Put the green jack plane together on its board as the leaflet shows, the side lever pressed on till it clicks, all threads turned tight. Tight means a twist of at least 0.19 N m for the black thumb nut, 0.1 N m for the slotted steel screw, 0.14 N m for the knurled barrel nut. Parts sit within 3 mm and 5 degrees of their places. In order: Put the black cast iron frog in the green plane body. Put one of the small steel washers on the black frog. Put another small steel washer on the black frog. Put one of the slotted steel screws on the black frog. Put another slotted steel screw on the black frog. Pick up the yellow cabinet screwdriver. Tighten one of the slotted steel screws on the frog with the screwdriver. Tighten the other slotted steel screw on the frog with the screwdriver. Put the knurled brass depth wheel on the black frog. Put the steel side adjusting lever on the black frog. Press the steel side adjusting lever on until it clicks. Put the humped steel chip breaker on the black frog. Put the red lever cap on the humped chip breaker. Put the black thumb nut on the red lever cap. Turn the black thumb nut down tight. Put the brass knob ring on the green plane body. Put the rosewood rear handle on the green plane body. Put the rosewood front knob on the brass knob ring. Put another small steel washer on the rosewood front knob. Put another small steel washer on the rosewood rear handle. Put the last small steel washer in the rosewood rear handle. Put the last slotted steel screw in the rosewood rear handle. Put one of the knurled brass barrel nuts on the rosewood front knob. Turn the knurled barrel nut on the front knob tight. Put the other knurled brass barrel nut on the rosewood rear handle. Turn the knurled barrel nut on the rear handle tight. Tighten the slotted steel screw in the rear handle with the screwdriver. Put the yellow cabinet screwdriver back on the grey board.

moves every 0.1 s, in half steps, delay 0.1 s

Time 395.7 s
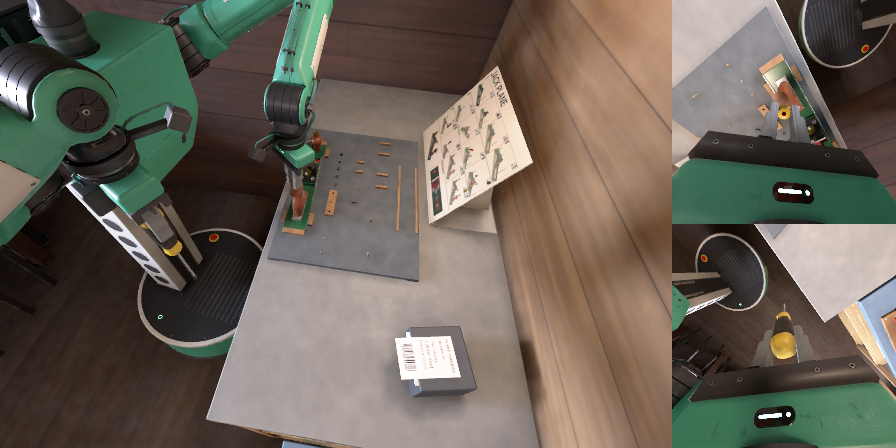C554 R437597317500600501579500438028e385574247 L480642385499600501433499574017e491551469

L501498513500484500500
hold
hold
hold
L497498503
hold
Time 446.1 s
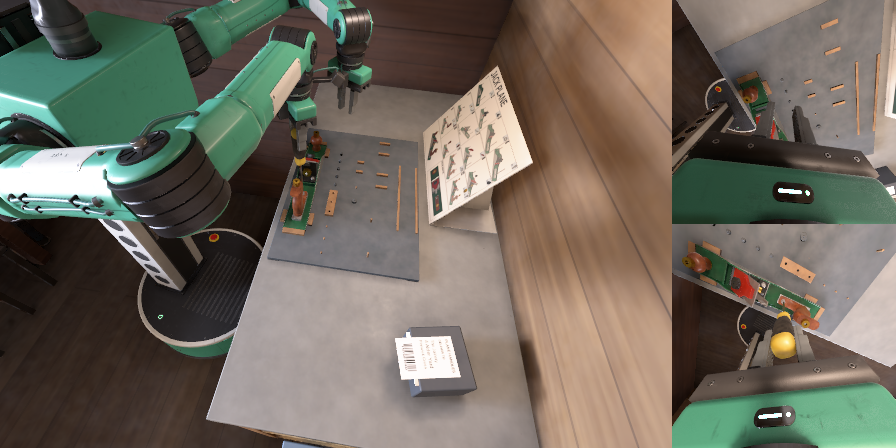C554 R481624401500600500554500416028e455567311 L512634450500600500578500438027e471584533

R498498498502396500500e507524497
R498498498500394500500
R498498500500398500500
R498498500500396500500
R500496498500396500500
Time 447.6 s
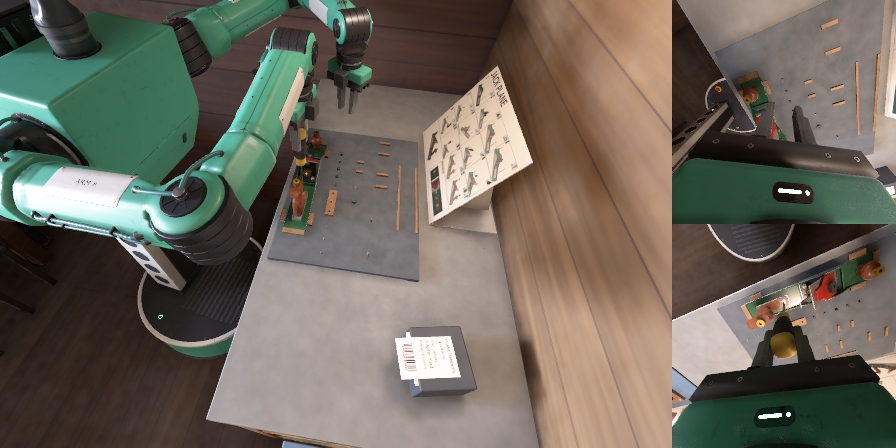C554 R482624401501600500533499595028e459582311 L512634450500600500578500438027e471584533

R498486500
hold
R497494497
hold
hold
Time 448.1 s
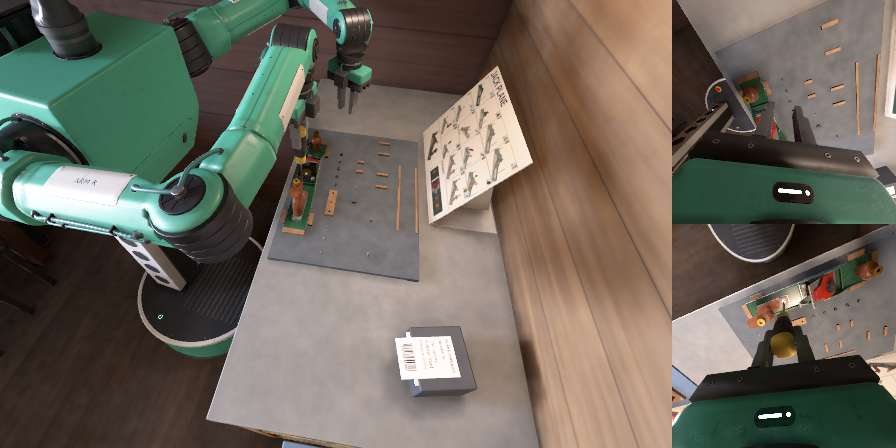C554 R482623401500600500533500594028e459582311 L512634450500600500578500438027e471584533

R496498499500498500500
hold
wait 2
R498502498502502500500
R498506498
R498506498
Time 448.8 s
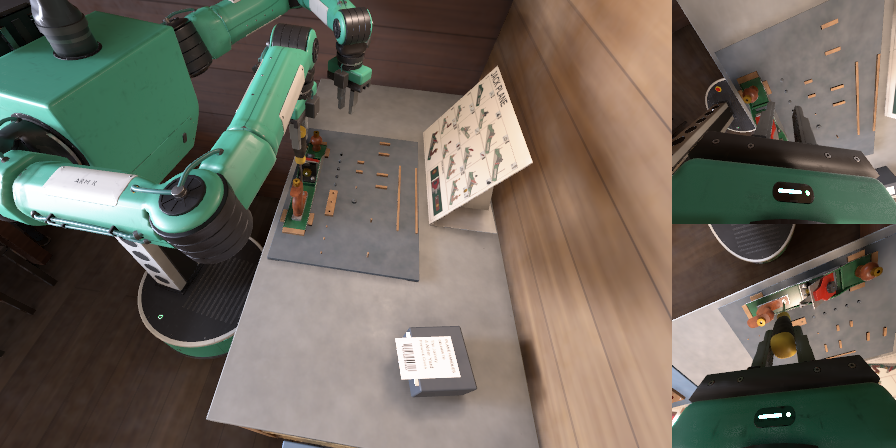C554 R482623401500600501533499595028e459582311 L512634450500600500578500438027e471584533

R498504500
hold
R496500499
hold
hold
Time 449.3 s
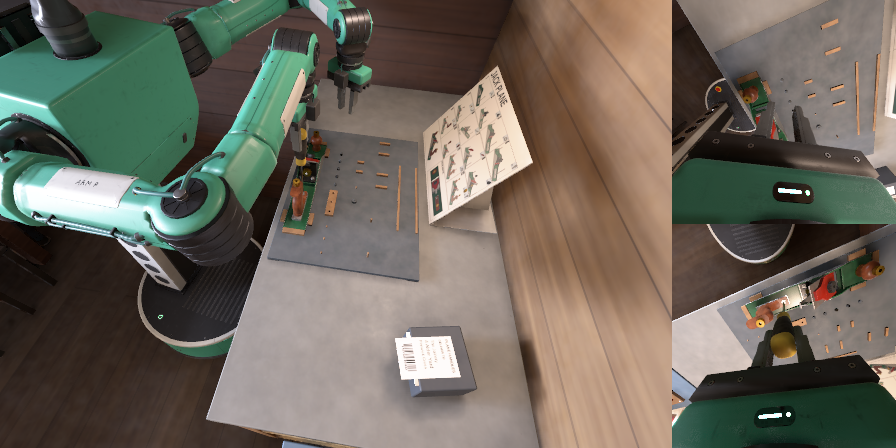C554 R483625401500600501533499594028e459583311 L512634450500600500578500438027e471584533

hold
hold
R497500497
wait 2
R498498500
hold
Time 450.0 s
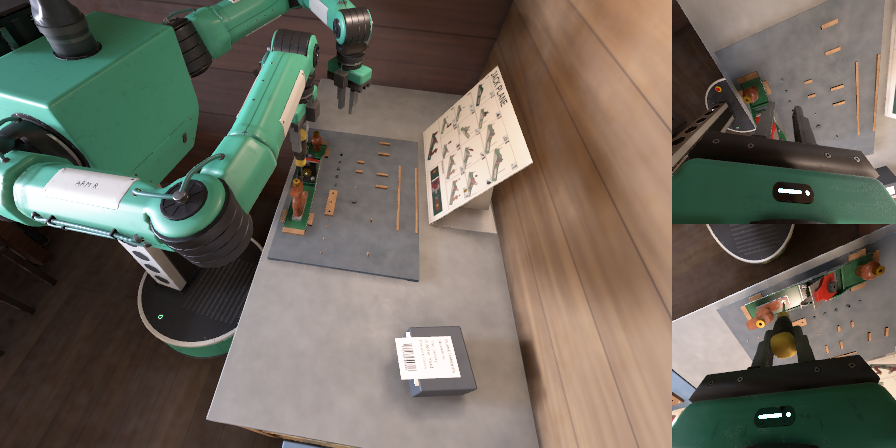C554 R482625400500600501533499594028e459583311 L512634450500600500578500438027e471584533

hold
R496498499500500498500
hold
hold
R498500498
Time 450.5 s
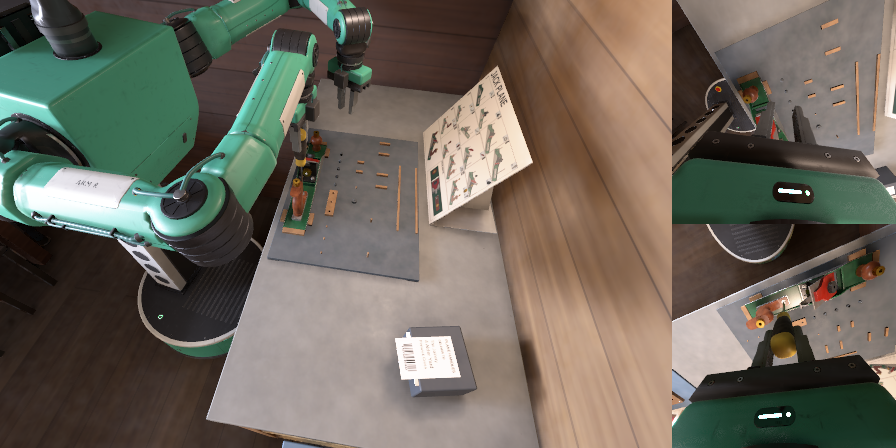C554 R482625401500600501533499594028e459583311 L512634450500600500578500438027e471584533

R498502498
hold
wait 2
R498500500500504500500
R498500500500514500500
R496500499500546498500
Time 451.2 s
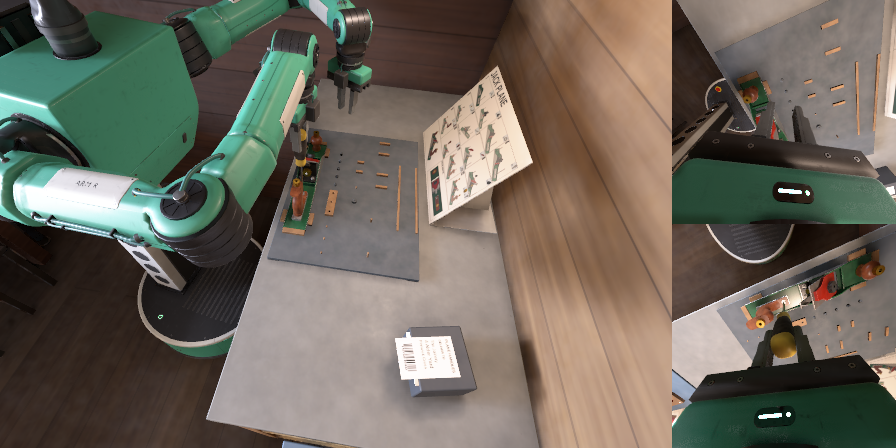C554 R483625400500600501535499593028e459583311 L512634450500600500578500438027e471584533

R494500499500580498500
R497500497500598500500e496478501
R497500497500604500500
R494500499500604500500
R494500499500606500500
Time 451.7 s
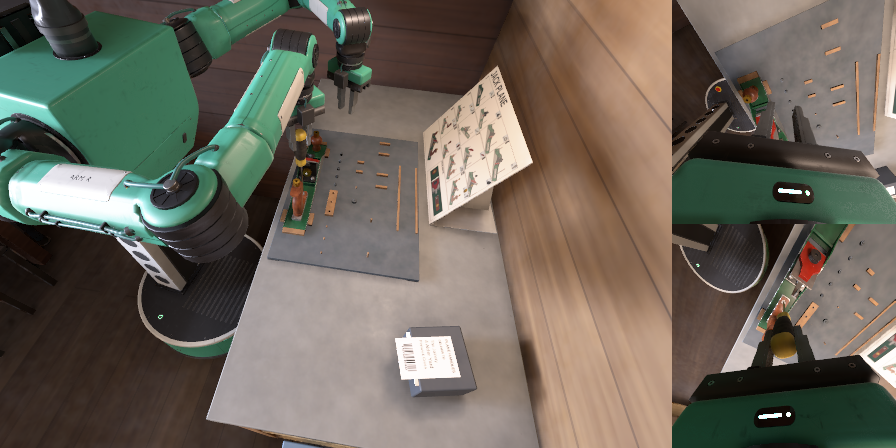C554 R482625400500600501588500548028e458578310 L512634450500600500578500438027e471584533

R494500499500604500500
R494500501500604500500
R496500501500606500500
R496500501500606500500e494472507
R496500501500604500500
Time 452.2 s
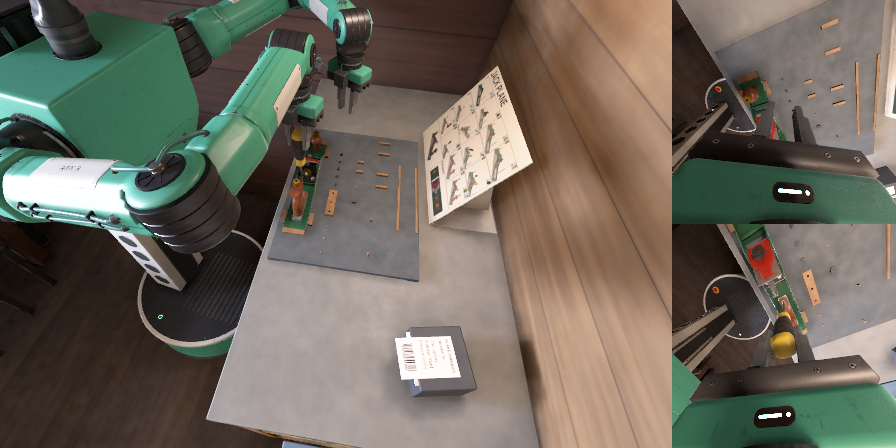C554 R482625400500600501587500452028e457572310 L512634450500600500578500438027e471584533

R496502501500604500500
R498502500500606500500
R498502500500604500500
R498502500500604500500e490470508
R498500500500598500500
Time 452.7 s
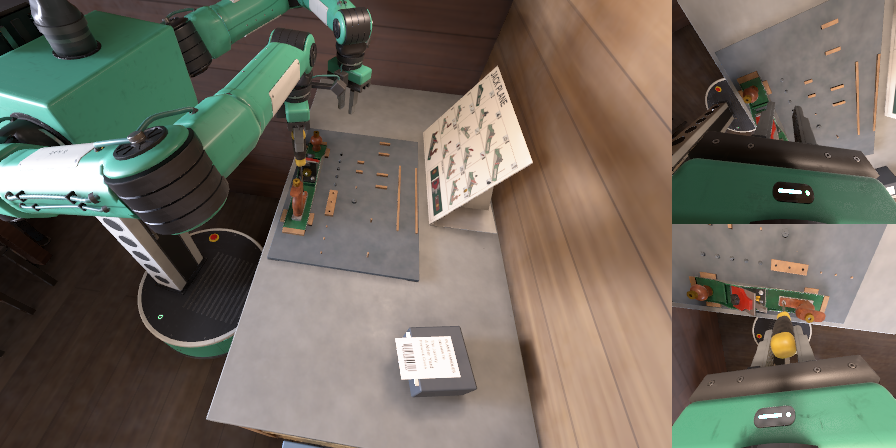C554 R481625401500600500497500400028e454562312 L512634450500600500578500438027e471584533

R498496500500556500500
R498490500500504500500
R497490497500452500500
R497494497500414500500
R497496497500398500500
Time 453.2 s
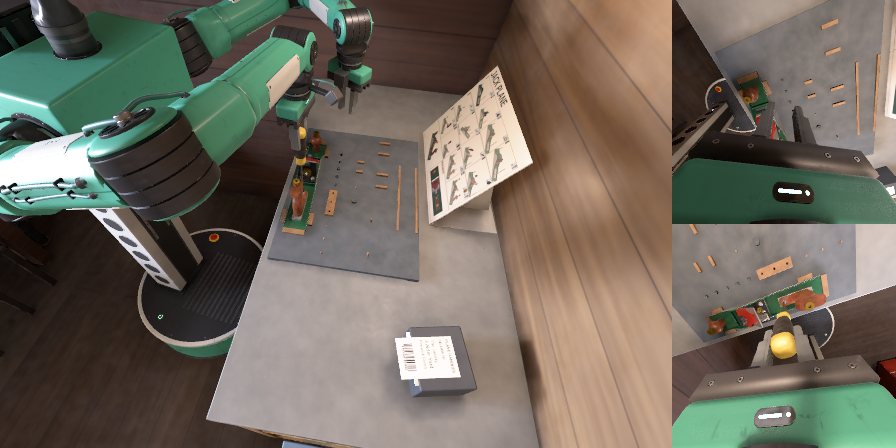C554 R481624401500600500488500401028e454563312 L512634450500600500578500438027e471584533

R497498497500398500500
R497498497500396498500
R497498497500396498500
R498498498500396500500
R498498498500398500500
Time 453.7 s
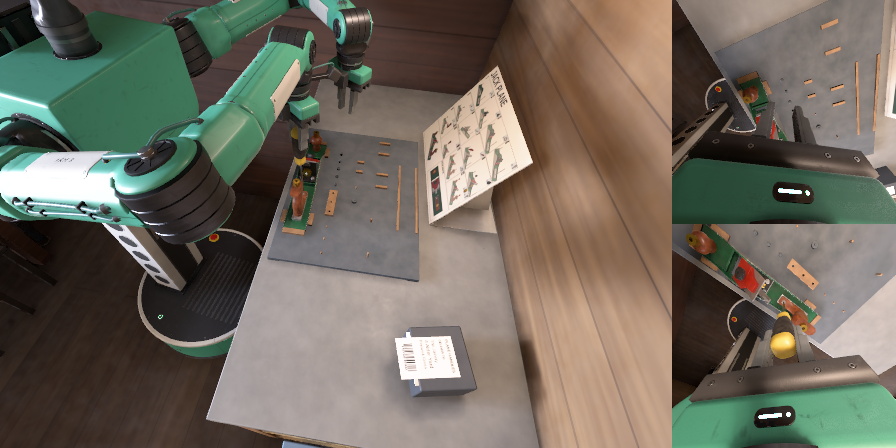C554 R481624401501600500569500428028e456570311 L512634450500600500578500438027e471584533

R498498498500396500500
R498498498500398500500
R498498500500396500500
R500498498500396500500e505518503
R500498500500398500500
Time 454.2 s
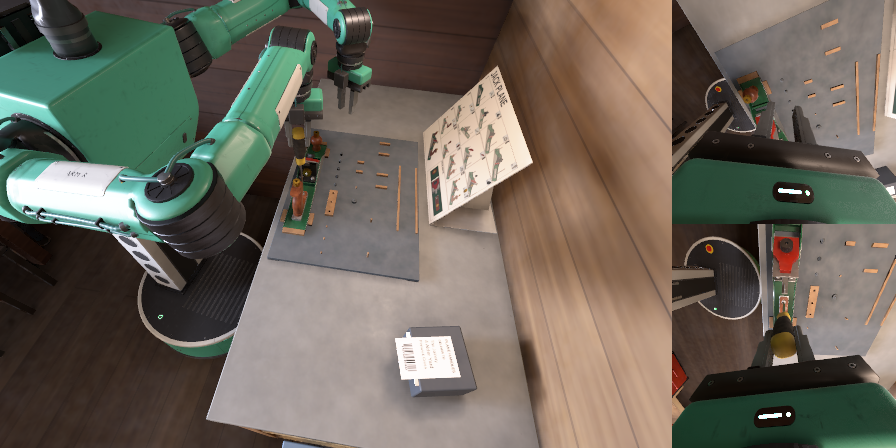C554 R482624400500600501598499518028e458577310 L512634450500600500578500438027e471584533

R498498500500396500500
R498498500500396500500
R498500500500404500500
R498504500500440500500
R498504500
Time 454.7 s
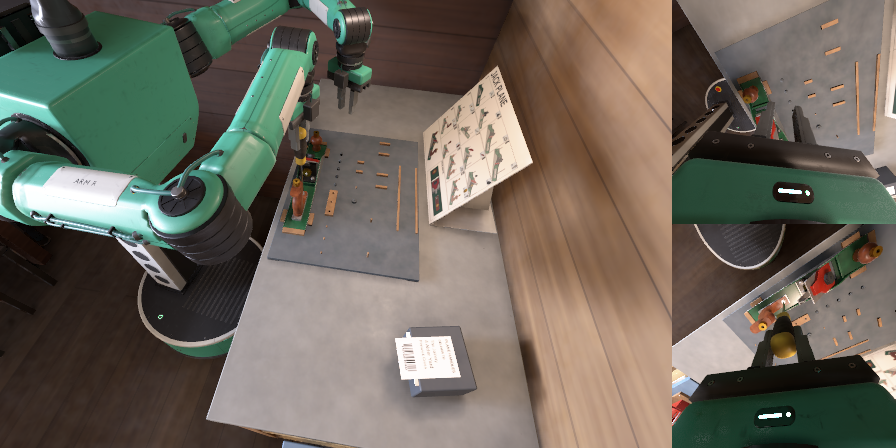C554 R482624401500600501536499593028e459583311 L512634450500600500578500438027e471584533

hold
hold
hold
R497500497500504500500
R497502497500512500500
R497500497500546500500
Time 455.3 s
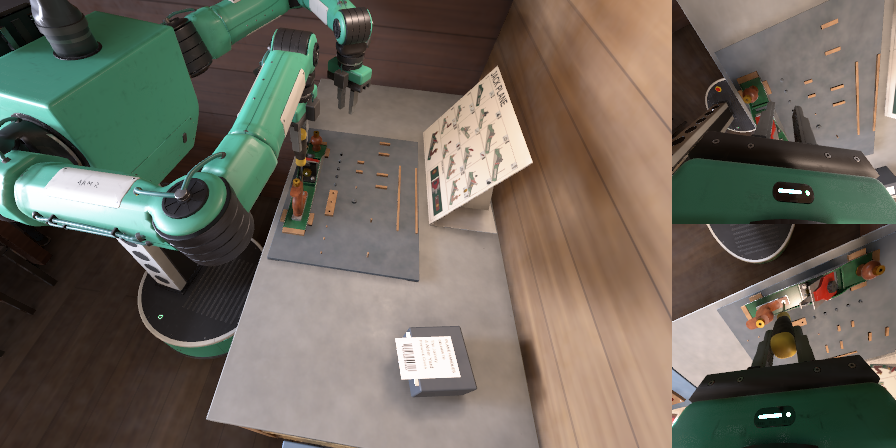C554 R483625401500600501535500594028e459583311 L512634450500600500578500438027e471584533

R497500497500580500500
R495500497500598500500
R495500497500602498500
R494500499500606500500
R496500499500606500500e495476503
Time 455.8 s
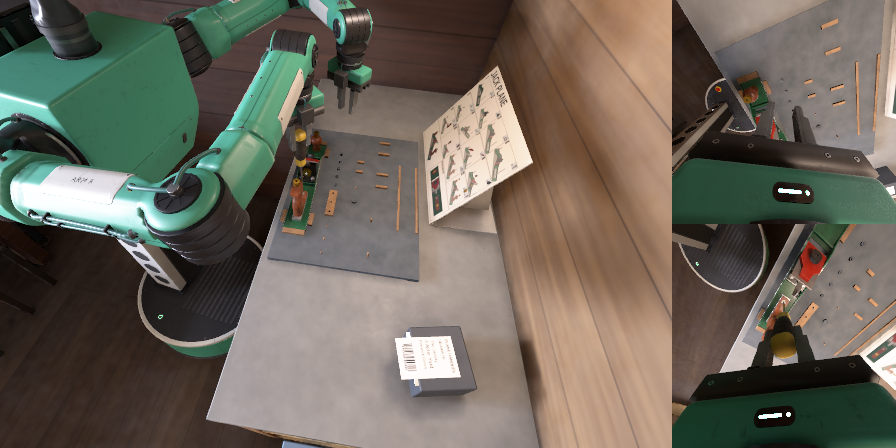C554 R482625400500600501592499540028e458579310 L512634450500600500578500438027e471584533

R496500499500606500500
R496500501500606500500
R496500501500604500500
R496500501500604500500
R496502501500606500500
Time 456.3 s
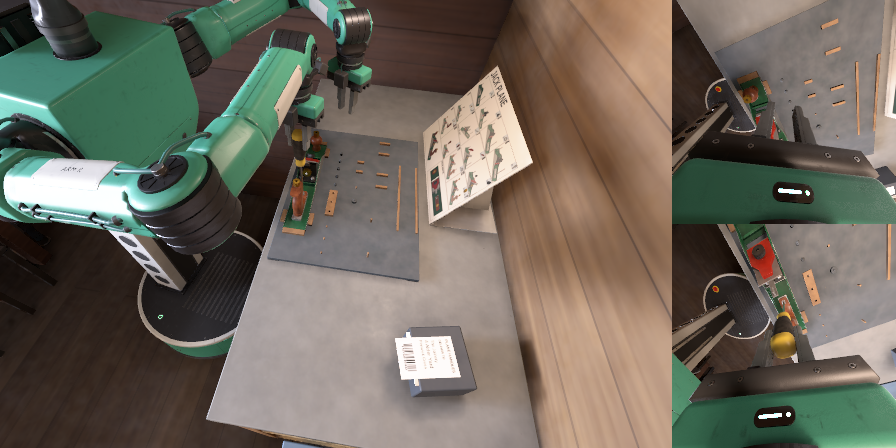C554 R482625401500600501588500453028e457573311 L512634450500600500578500438027e471584533

R496502501500606500500e492470507
R496502499500604500500
R498502500500606500500
R498502502500606500500
R498500502500598500500
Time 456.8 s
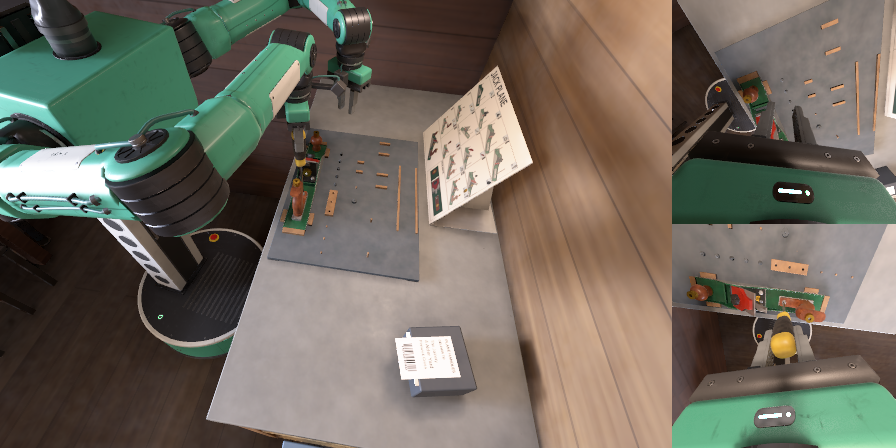C554 R481625401500600501507501400028e454565312 L512634450500600500578500438027e471584533

R498496500500556500500
R497492497500504500500
R497490497500452500500
R497492497500414500500
R497496497500398500500
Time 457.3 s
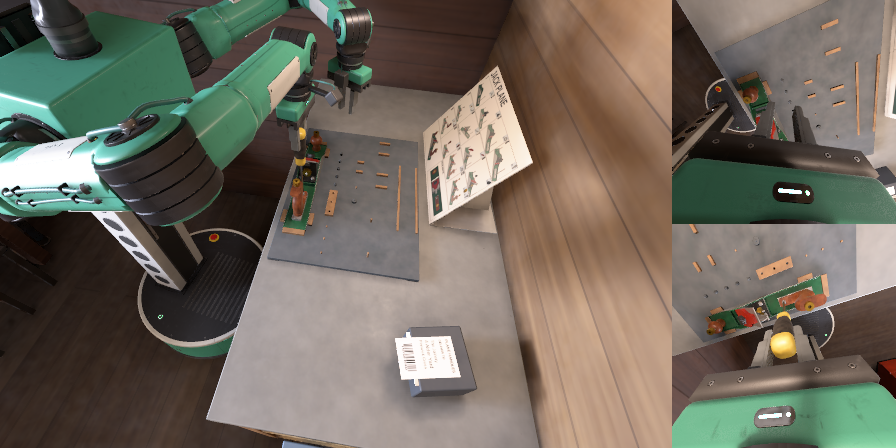C554 R481624401500600500488500401028e454564312 L512634450500600500578500438027e471584533

R497498497500398498500
R497498497500398498500
R498498498500396500500
R498498498500394500500
R498498498500396500500
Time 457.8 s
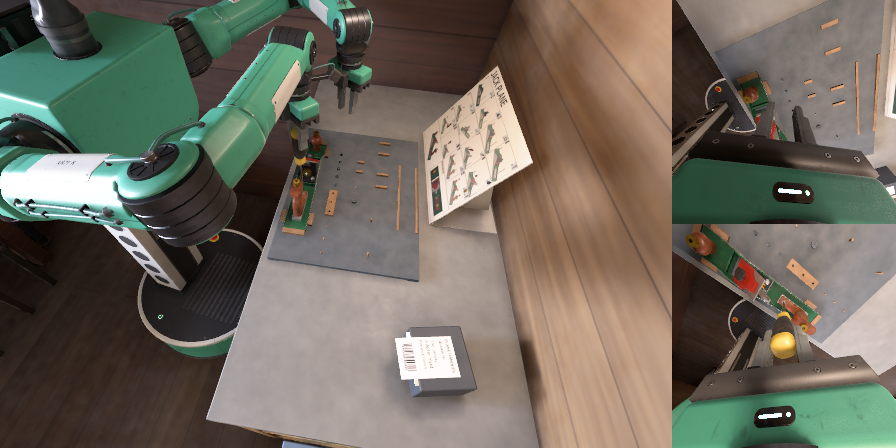C554 R481624401500600500569500427028e456571311 L512634450500600500578500438027e471584533

R498498498500396500500
R498498498500396500500
R498498498500398500500
R498498500500398500500e505518503
R500498500500396500500
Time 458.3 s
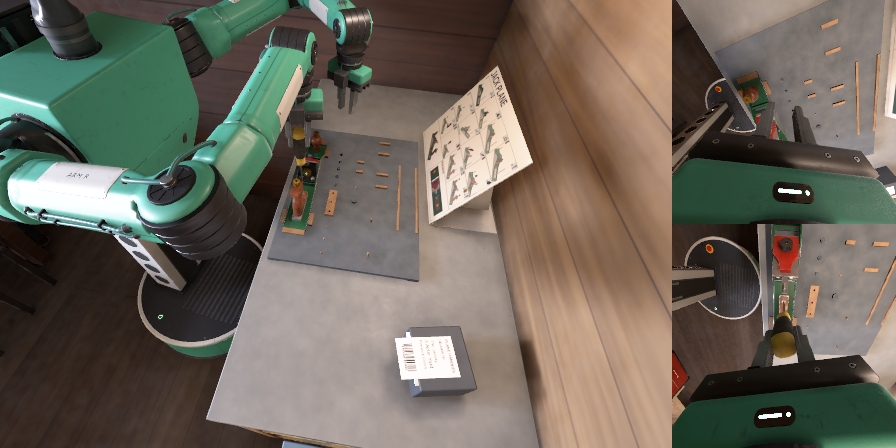C554 R482624400500600501596500527028e458579311 L512634450500600500578500438027e471584533

R500498500500396500500
R498500500500396500500
R498500500500404500500
R498502500500438500500
R498504500
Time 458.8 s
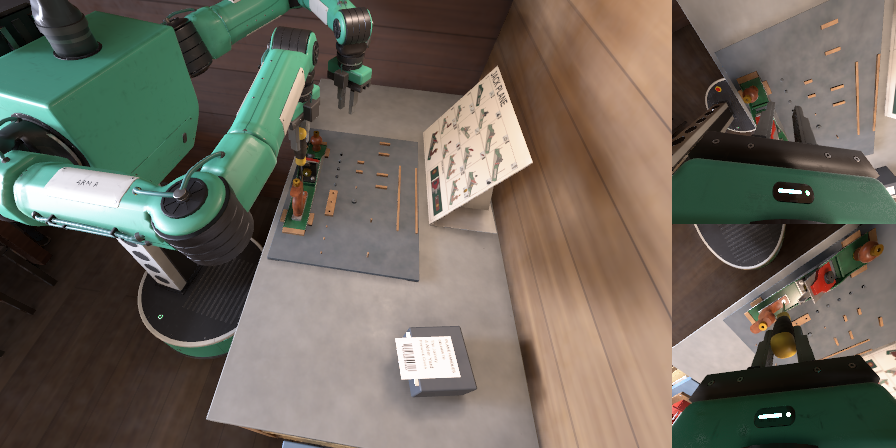C554 R482624401500600501542499591028e459583311 L512634450500600500578500438027e471584533

hold
hold
hold
R497500497500504500500
R497500497500512500500
R497500497500546500500
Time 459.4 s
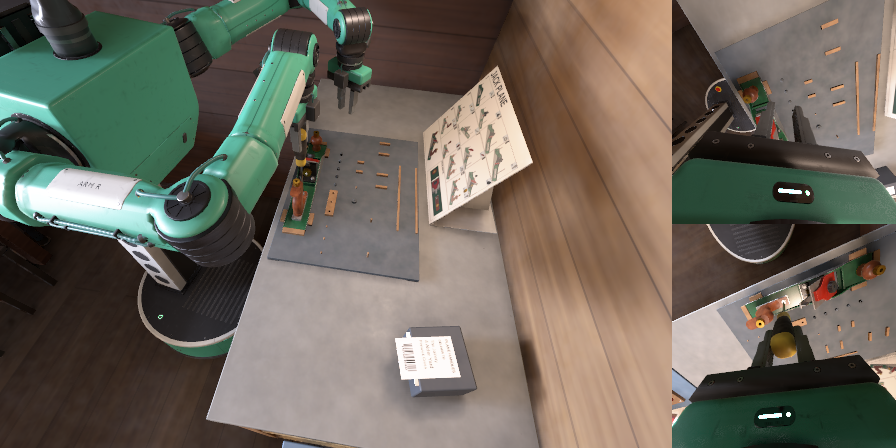C554 R483625401500600501534499594028e460584311 L512634450500600500578500438027e471584533

R497500497500580500500
R495500497500596500500
R495500497500604500500
R494500499500604500500e494476499
R494500499500604500500
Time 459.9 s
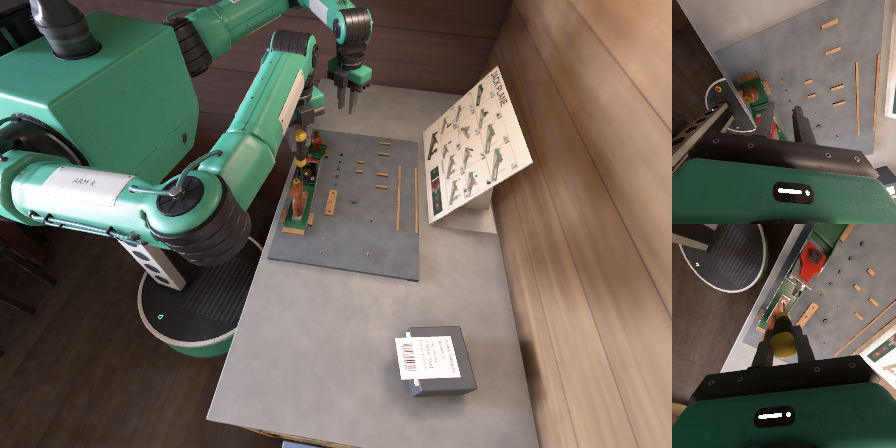C554 R482625400500600501592500540028e458579310 L512634450500600500578500438027e471584533

R494500501500606500500
R496500501500606500500
R496500501500606500500
R496502501500606500500
R496502501500606500500
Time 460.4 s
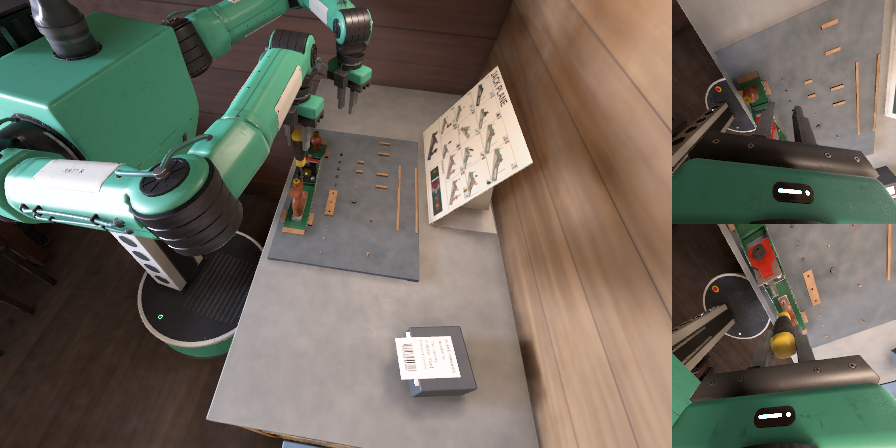C554 R482625401500600500582500443028e457573311 L512634450500600500578500438027e471584533

R496502499500604500500
R498502500500606500500
R498502500500606500500e492468508
R498502502500606500500
R498500502498598500500
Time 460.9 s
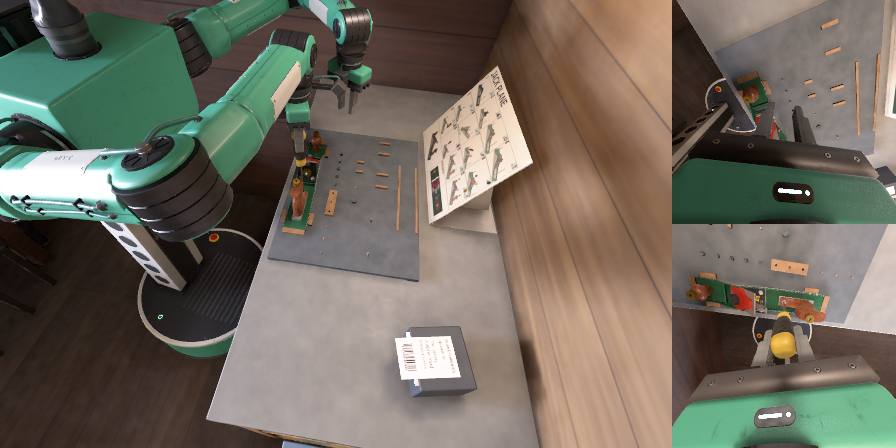C554 R481625401500600501507501400028e455567311 L512634450500600500578500438027e471584533

R498496500500556500500
R498492498500504500500
R497490497500452500500
R495492497500414500500
R497496497500398500500
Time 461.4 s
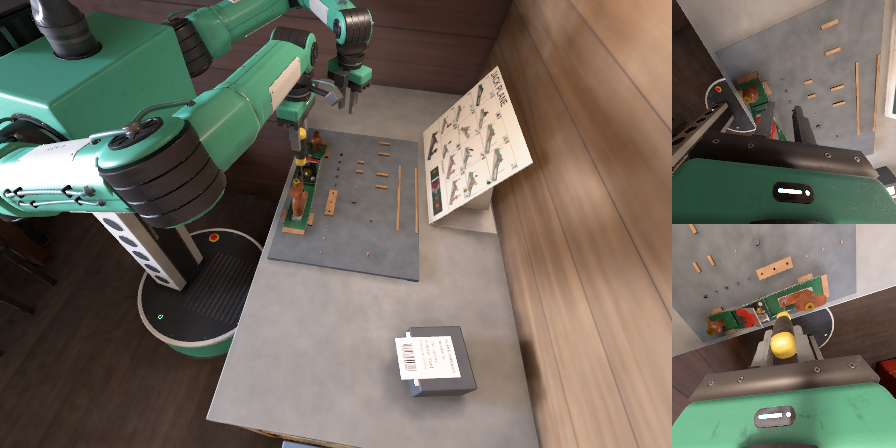C554 R481624401500600500488500401028e455565312 L512634450500600500578500438027e471584533

R497498497500398498500
R497498497500396498500
R497498497500396500500
R498498498500396500500
R498498498500398500500
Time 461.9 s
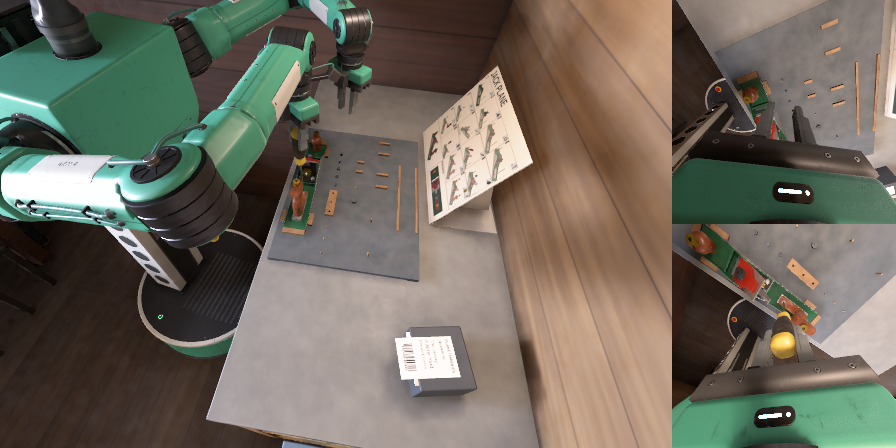C554 R481624400500600500569500428028e456572311 L512634450500600500578500438027e471584533

R498498498500396500500
R498498498500396500500
R500496498500396500500
R500498500500398500500
R498498500500396500500
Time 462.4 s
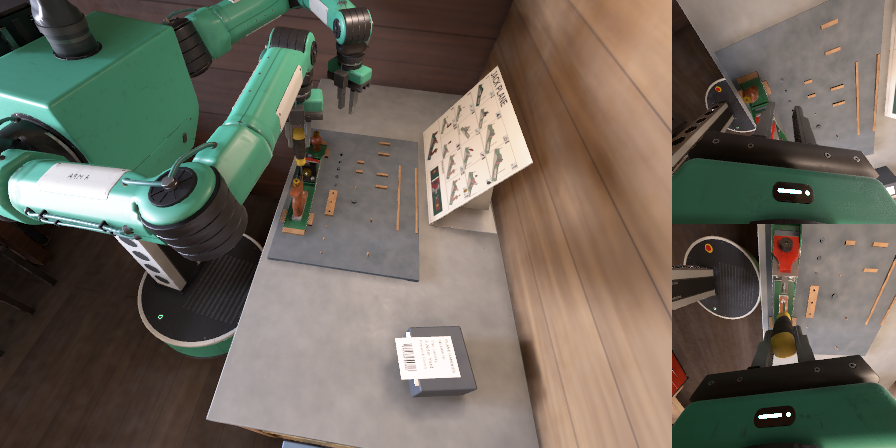C554 R482624400500600501596499527028e459580311 L512634450500600500578500438027e471584533

R498498500500396500500
R500500500500396500500
R498502500500404500500
R498502500500440500500
R498502500500478500500
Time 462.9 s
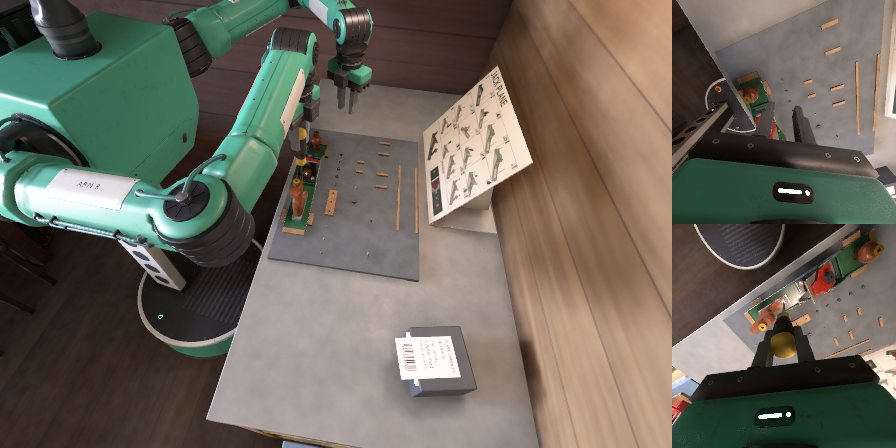C554 R482625401500600501536499593028e460585311 L512634450500600500578500438027e471584533

hold
hold
R497494497
R497486497
hold
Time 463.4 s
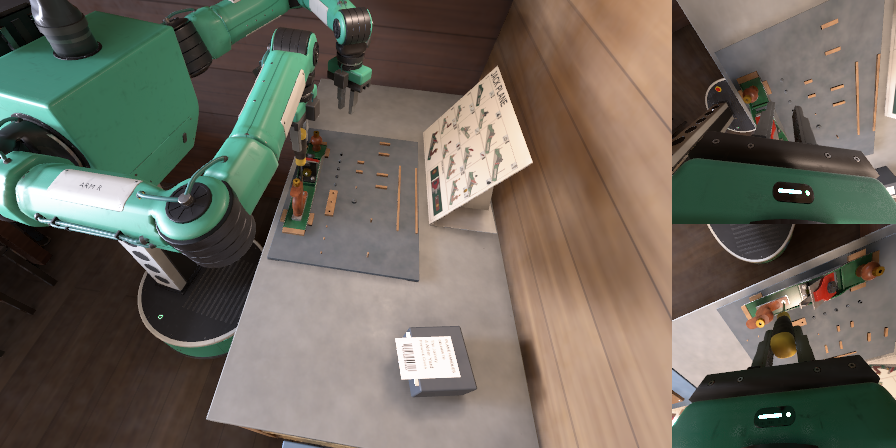C554 R482624401500600501532499595028e460585311 L512634450500600500578500438027e471584533

hold
hold
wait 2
R498502500
R498506500
R497506497
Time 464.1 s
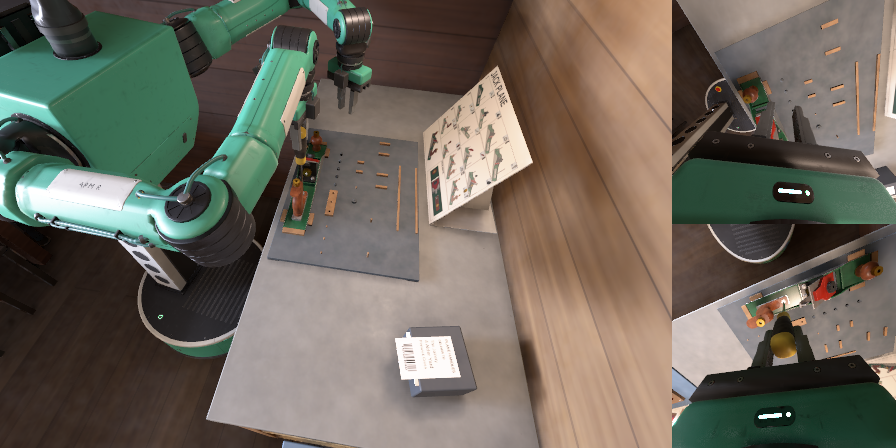C554 R483624401500600501533499595028e460585311 L512634450500600500578500438027e471584533

R497504497
hold
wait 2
R498500500
hold
hold
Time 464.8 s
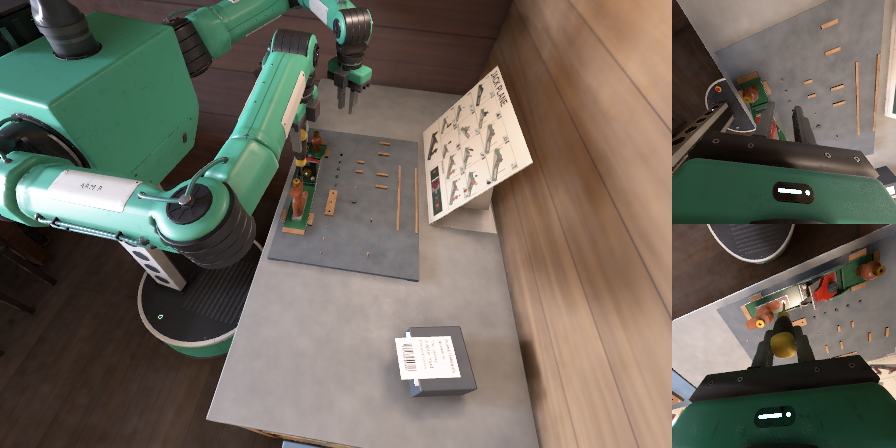C554 R483625401500600501533499595028e460585311 L512634450500600500578500438027e471584533

hold
hold
R496500499
R496502499
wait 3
R498500500500504500500
R498500500500514500500
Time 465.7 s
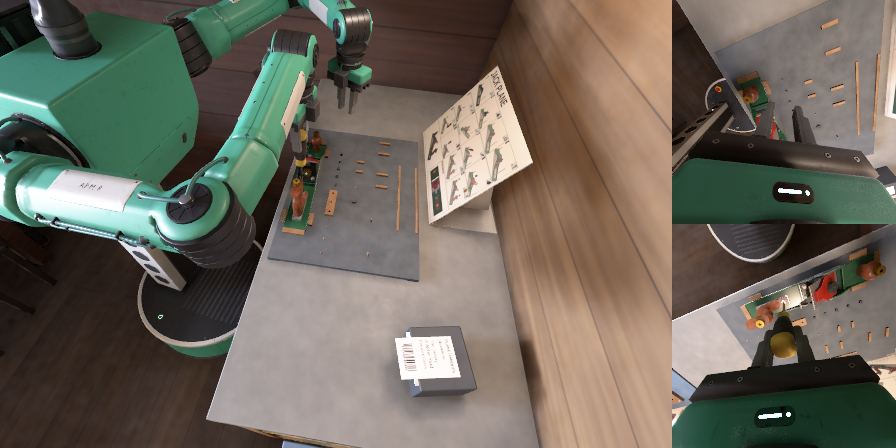C554 R483625401500600501533499594028e460585311 L512634450500600500578500438027e471584533

R497498497500546498500
R497498497500580498500e497484497
R497500497502598498500
R497500497500602498500
R496500499500604498500
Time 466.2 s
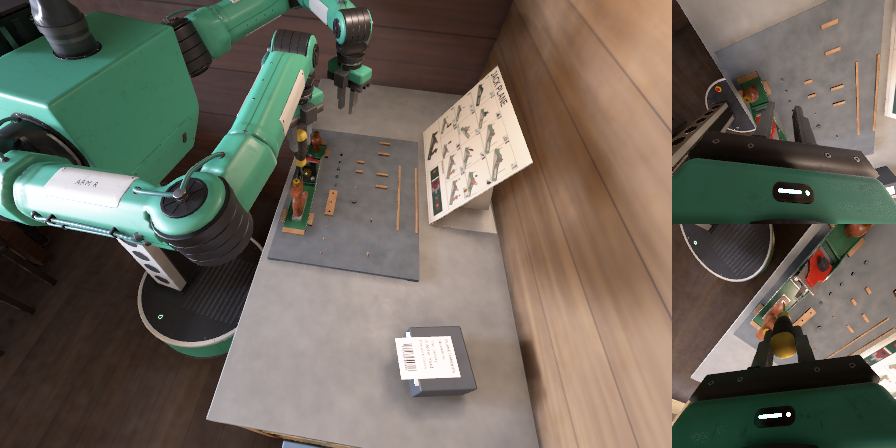C554 R482625400500600501582499557028e459581311 L512634450500600500578500438027e471584533

R496500499500606500500
R496500499500604498500e495476503
R494500499500606498500
R496500499500604498500
R496500501500606498500
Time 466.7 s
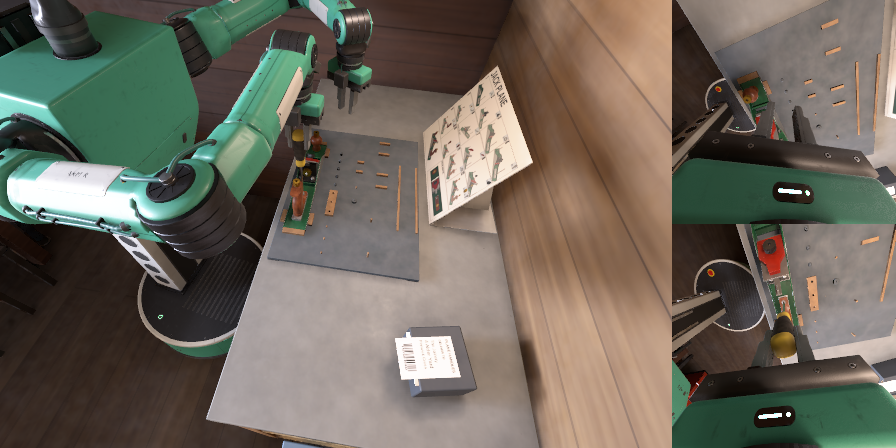C554 R482625400500600500592500461028e457575310 L512634450500600500578500438027e471584533

R498500502500606500500
R498500502500604500500
R498500502500606498500
R496500501500604498500e492470507
R498500500500604498500
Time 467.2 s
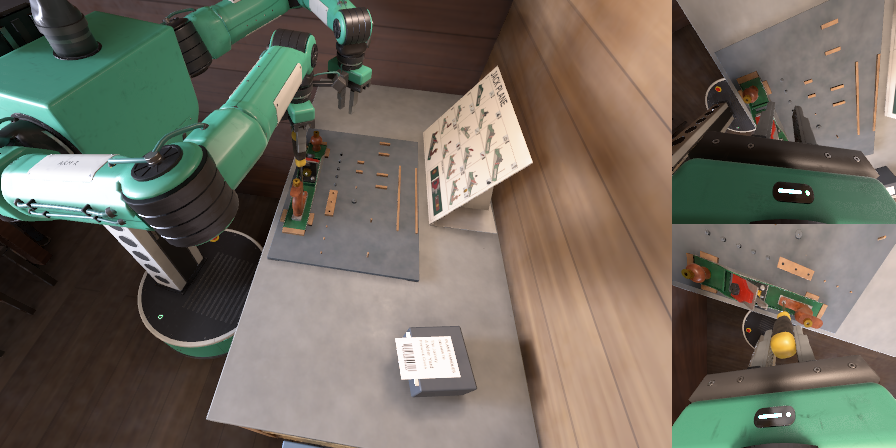C554 R481625401500600500517500401028e456568312 L512634450500600500578500438027e471584533

R498500500500598498500
R498496500500556500500
R498490500500504500500
R498490498500452500500
R497492497500414500500
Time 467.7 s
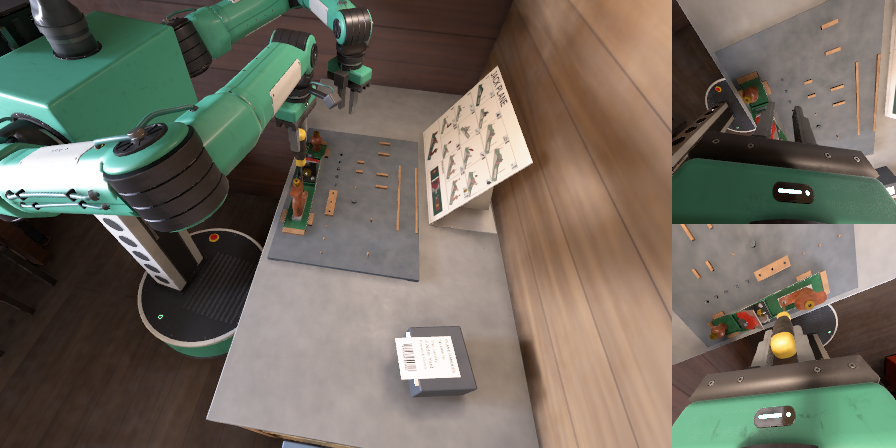C554 R482625401500600500471500404028e455566312 L513634450500600500578500438027e471584533

R495496497500398500500
R497498497500398498500
R498498498500398498500
R499498496500396500500
R497498497500398500500
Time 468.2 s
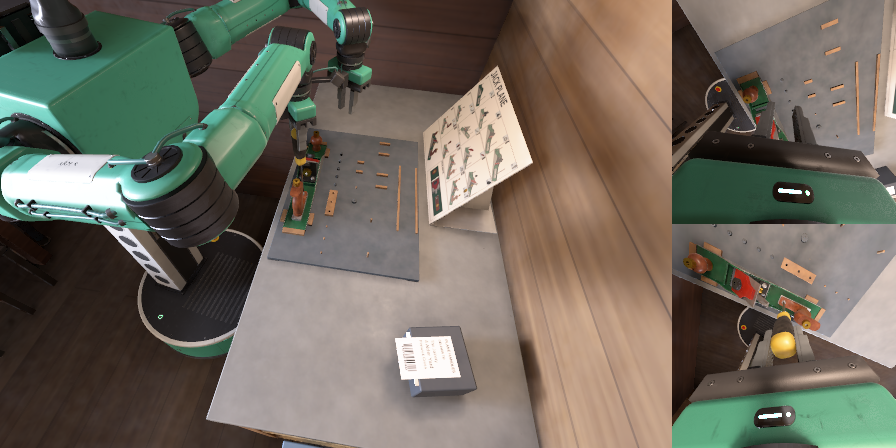C554 R482624401501600500554500416028e457572311 L512634450500600500578500438027e471584533

R498498498500398500500
R498498498500396500500
R498498498500396500500
R500498498500396500500
R500496500500396500500
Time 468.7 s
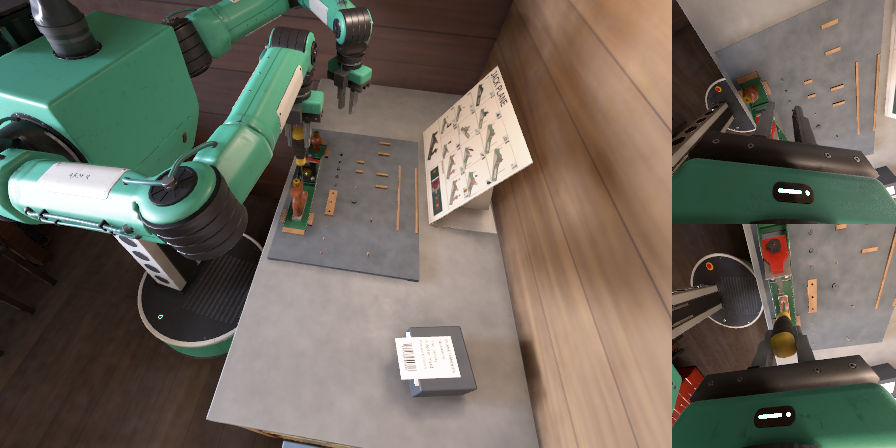C554 R482624400500600500600500498028e458579310 L512634450500600500578500438027e471584533

R500498500500398500500
R498498500500396500500
R498500500500396500500
R498502500500404500500
R498502500500442500500
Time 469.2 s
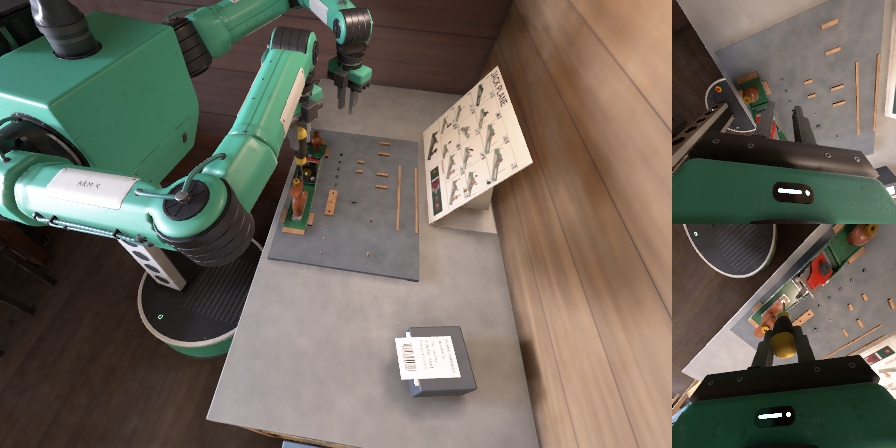C554 R483624401500600501549499587028e460585311 L512634450500600500578500438027e471584533

R498502500500478500500
R496502499
hold
hold
hold
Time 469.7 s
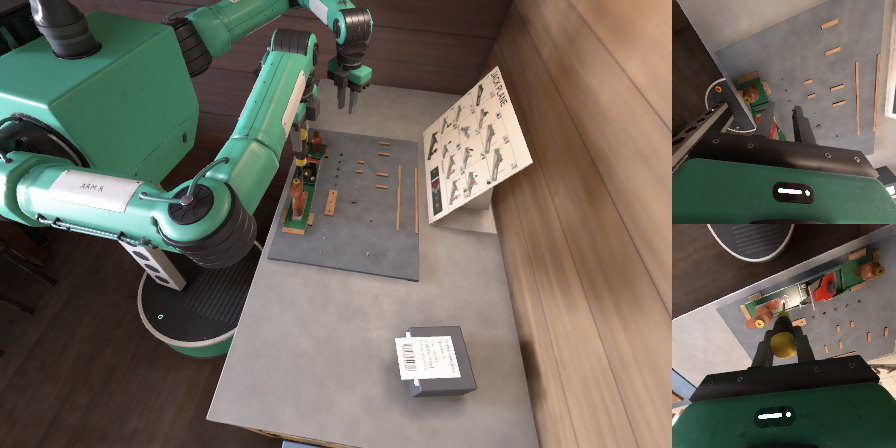C554 R483625401500600501532499595028e460586312 L512634450500600500578500438027e471584533

R498492498
R498486498
R496488499
hold
hold
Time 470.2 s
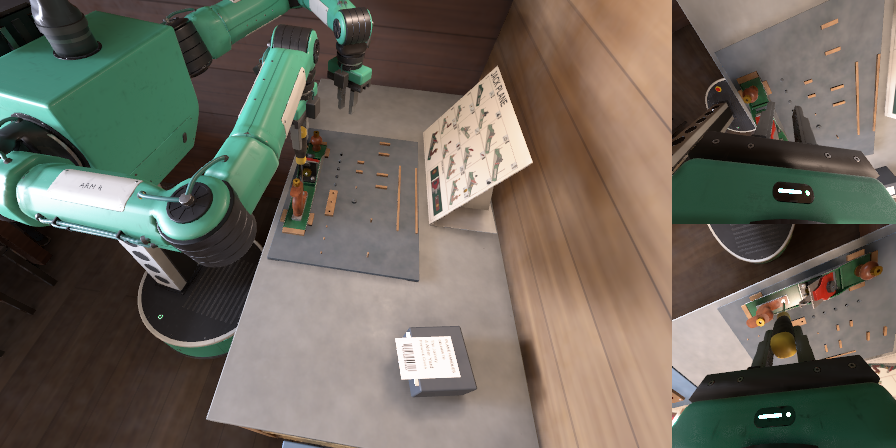C554 R483623401500600501533499595028e460585312 L512634450500600500578500438027e471584533

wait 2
R498502498500496498500
R498506498500494498500
R497506497500496500500
R497504497
hold
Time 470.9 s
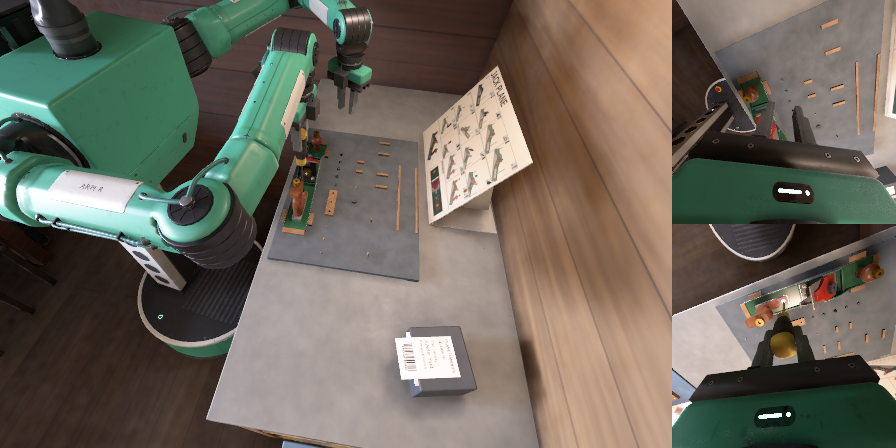C554 R483625401500600501530499596028e460586311 L512634450500600500578500438027e471584533

hold
hold
R496500499
R496502499
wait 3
R498498498500504500500
